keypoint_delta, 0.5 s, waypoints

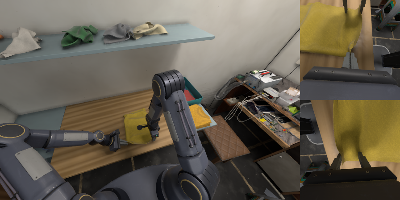R 21 767 354, 2 100 -4, -29 4 95, 51. L -169 765 299, 59 79 18, 29 0 -96, 2. Base. Camera 1570, 0 73 68, 100 0 0

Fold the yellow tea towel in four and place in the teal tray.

R503501489494501522506498482 L500500500498500504501500496 B500500500
